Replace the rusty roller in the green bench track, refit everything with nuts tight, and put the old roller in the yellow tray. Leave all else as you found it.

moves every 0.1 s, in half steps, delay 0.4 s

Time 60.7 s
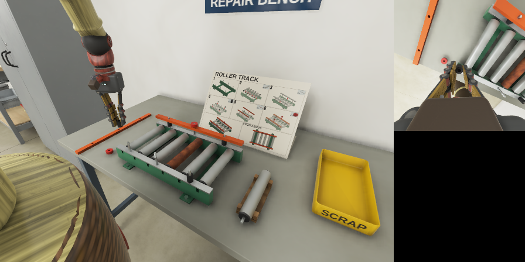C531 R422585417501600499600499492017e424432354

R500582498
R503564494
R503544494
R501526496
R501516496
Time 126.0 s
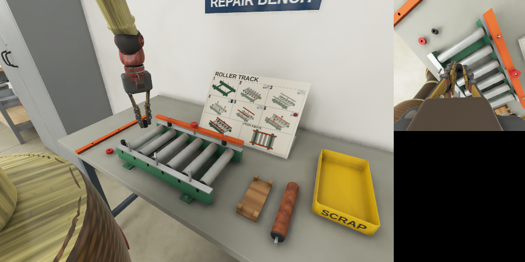C531 R451585409500600501591500543017e440429349

R571496410
R571498410
R571498410
R568498411
R561500420
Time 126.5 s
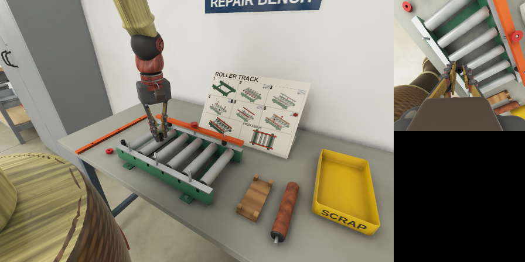C531 R469584385499600501590500543017e451424337

R551502435
R533508455
R520514475
R510518489
R503518494
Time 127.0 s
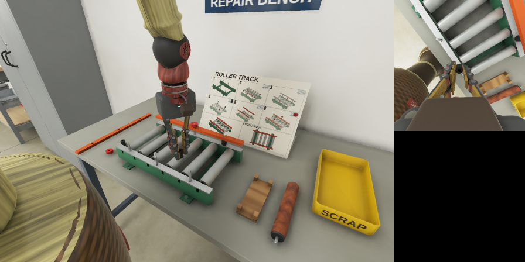C531 R487585362499600501590500543017e461421325

R501512496
R501502496502500500500
hold
hold
R498498498
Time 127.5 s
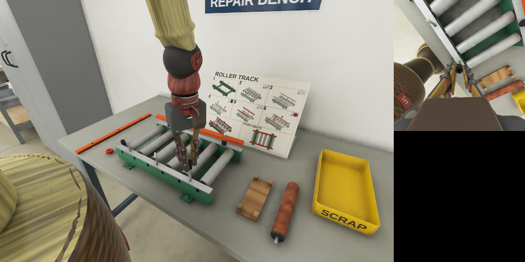C531 R492589355500600500591500543017e466424325

hold
hold
hold
hold
R501496496
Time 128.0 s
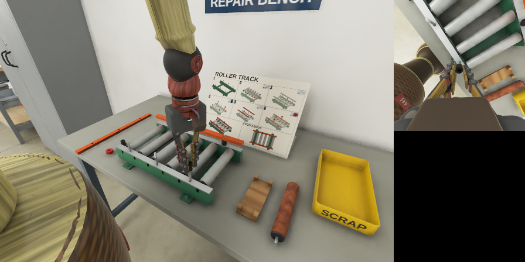C531 R492590355500600500591500542017e466424325

hold
R500500498
R500504498
R501508496
R501510496
R500510498
R500508498
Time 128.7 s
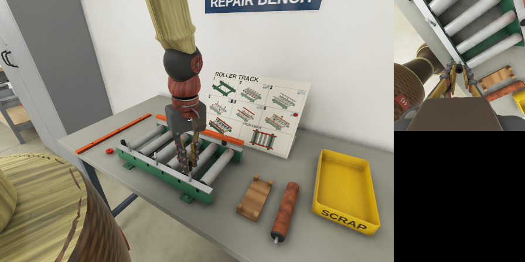C531 R492590355500600500591500542017e467425325

R500508498
R500508498
R500508498
R499508496
R499508496
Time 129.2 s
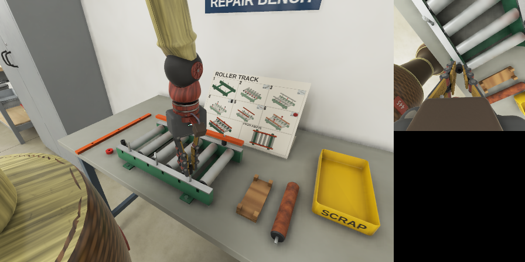C531 R492593355500600500591500543017e468427327

R499508496
R500508498
R500508498
R500508498
R501510496
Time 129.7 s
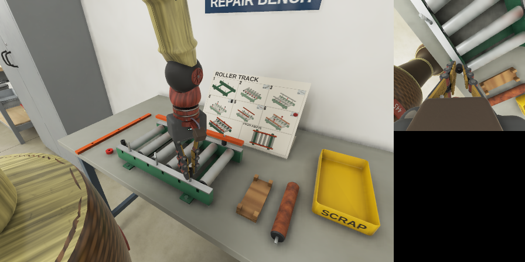C531 R492596355500600500591500542017e469429328

R499510496
R498508498
R500508498
hold
hold
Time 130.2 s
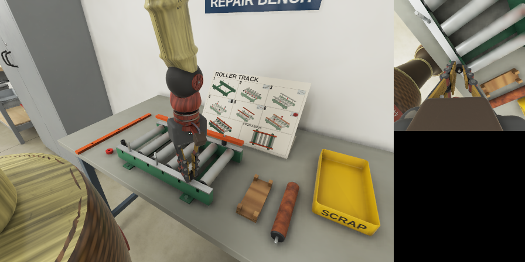C531 R492599355500600500591500543017e471431330

hold
R498498498500500500516
hold
hold
hold
hold
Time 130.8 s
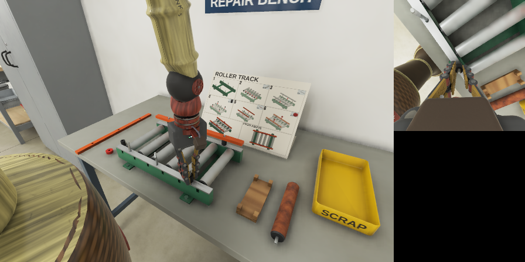C531 R492602355500600500591500542017e472433331

hold
R501496496
R501478496
R498456498
R493436505
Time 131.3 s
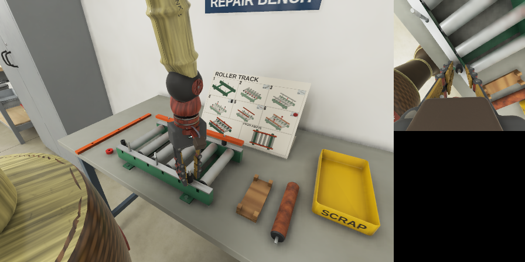C531 R492602356500600500591500543034e472433331

R482428511500502500500
R461444532500508500500
R439470555500512500500
R423490569500514502500
R418496572500516502500
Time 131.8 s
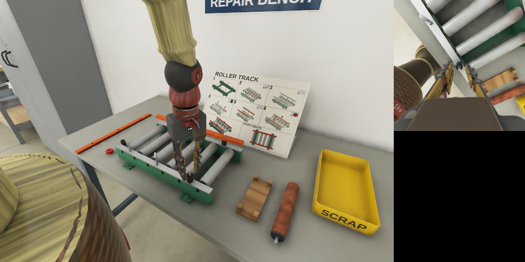C531 R492594356500600501591500543033e468427327

R418498572500516502500
R418498570502516502500
R416498570502516502500
R416498572502516502500
R416498572502516502500
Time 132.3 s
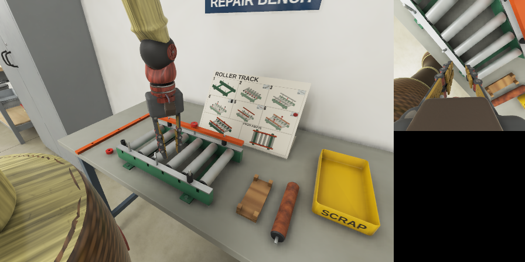C531 R476586371501600500595499532033e455422331

R416498572502516502500
R418498572502516502500
R418498572502516502500
R416498570502516502500
R416498570502516502500
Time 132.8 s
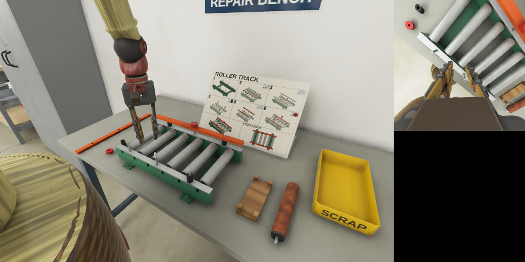C531 R454586391501600500598499518033e442425342

R418498572502516502500
R418504570502516502500
R428524562502514502500
R442552550502512500500
R465572529502508500500
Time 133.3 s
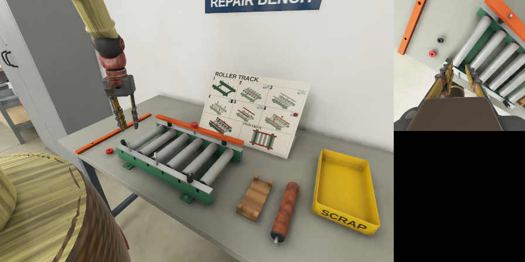C531 R433586411501600500600499504034e429431351

R484580512
R498568498
R503544496
R503520496
R501506496
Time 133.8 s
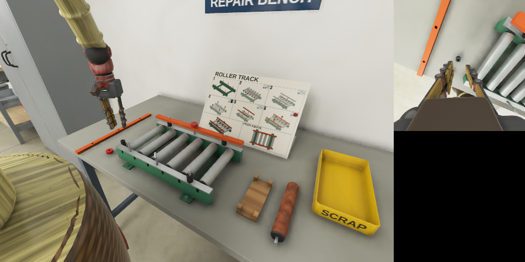C531 R416599427501600499600499492034e420447365

hold
hold
hold
hold
hold
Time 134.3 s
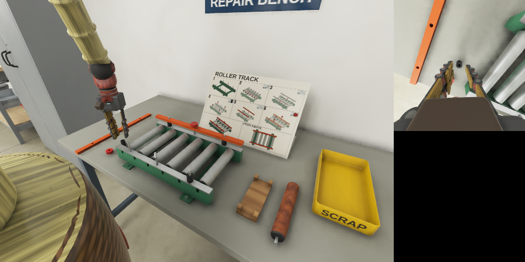C531 R416608427500600500600500492033e420452367

R500516498
R500536498
R501542496
R500530498
R498514498
hold
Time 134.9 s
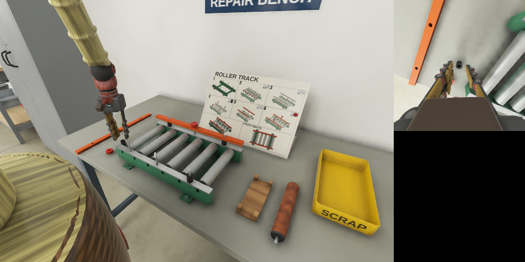C531 R416611427500600500600500492034e420453368

hold
R501496496500500500480
hold
hold
hold
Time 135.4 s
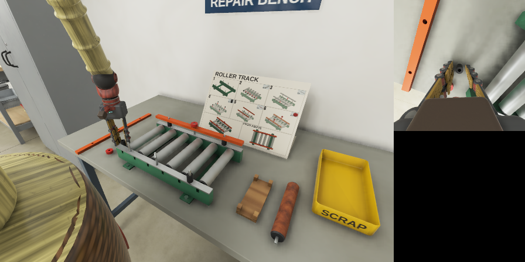C531 R416617427500600500600500492033e419458370

hold
hold
hold
hold
hold
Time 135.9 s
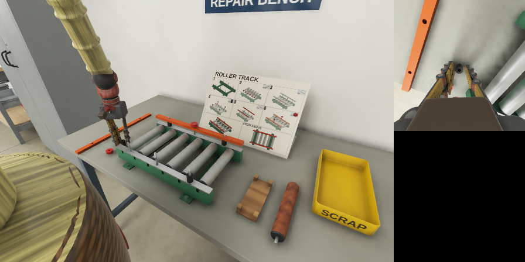C531 R416617427500600500600500492026e419459370

R500496498500500500495
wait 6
R501476496
R501454496
R500426498
R500408498
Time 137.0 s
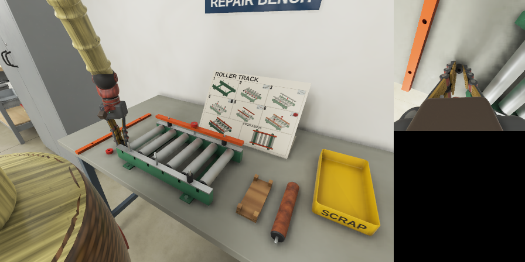C531 R416617427500600500600500492017e419459370

R501396496
R504400488
R516416472
R532440452
R543468430
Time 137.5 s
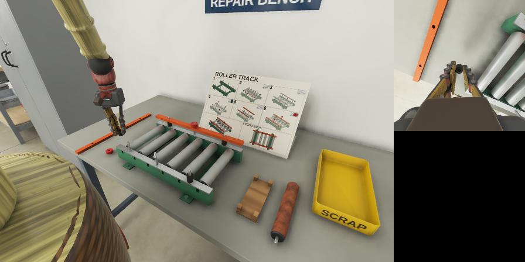C531 R416601427500600501600500492017e420448365

R551486417
R554496413500500500500
R549496417
R541500429
R531504446
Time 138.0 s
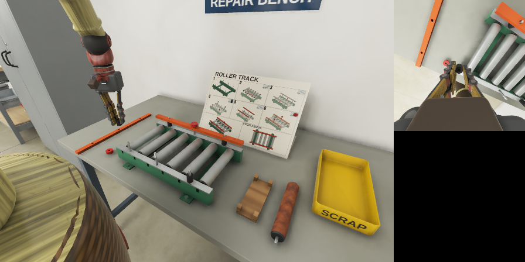C531 R423585415500600501600500492017e424432353

R519510467
R511516481
R505518491
R501516494
R501508496
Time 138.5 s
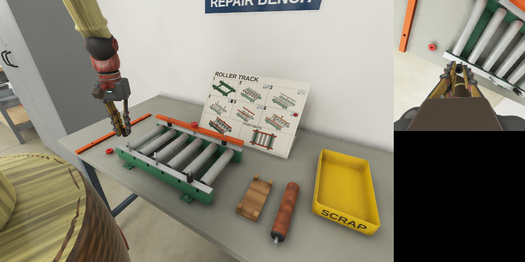C531 R434586396500600501600500492017e430426344

hold
hold
hold
hold
hold
